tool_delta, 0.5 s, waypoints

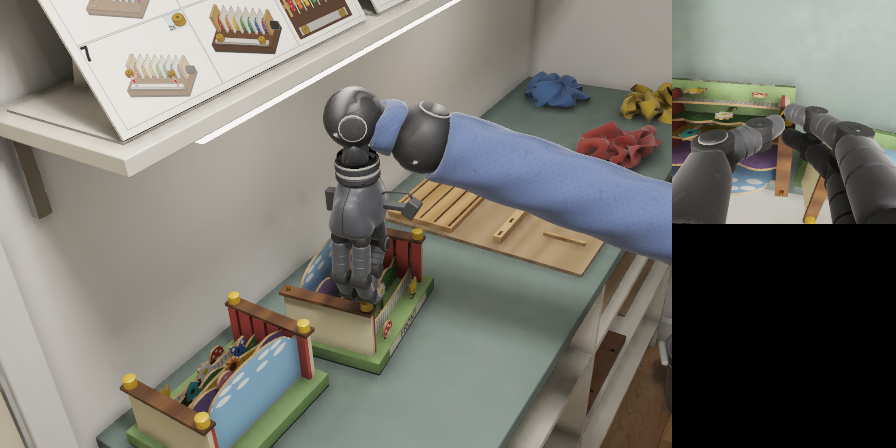R -2 623 843, 1 100 0, -44 0 -90, 0, tips 0 -11 177, 15 10 179, -15 9 179. Base. Camera 1595, -4 52 85, 100 7 0

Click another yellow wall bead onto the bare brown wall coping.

R501500511t500530482i500475488m500475487 B500500500
